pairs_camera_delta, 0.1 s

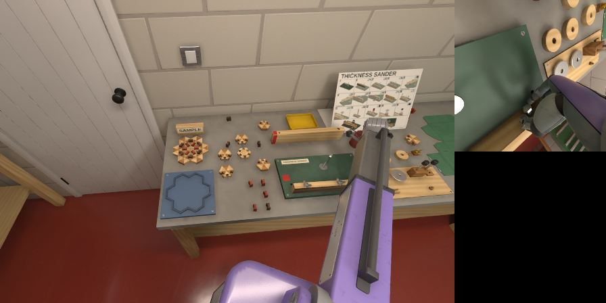R 547 111 901, -47 87 17, 78 32 54, 10, tips 15 26 121, 15 69 123, 6 34 82, -8 31 77, -18 31 68. Base. Camera 831, 0 -60 -80

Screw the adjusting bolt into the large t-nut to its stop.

position x=+0 y=+0 z=+0 rotation rx=-0.1 ry=-1.4 rz=+1.4 grip=-1 thumb thumb_x=+0 thumb_y=+3 thumb_z=+1 index index_x=+0 index_y=-2 index_z=+0 middle middle_x=+0 middle_y=+2 middle_z=+4 ring ring_x=+0 ring_y=+0 ring_z=+1 little little_x=+0 little_y=+1 little_z=+2 | base forward=+0 left=+0 turn_left=+0.0
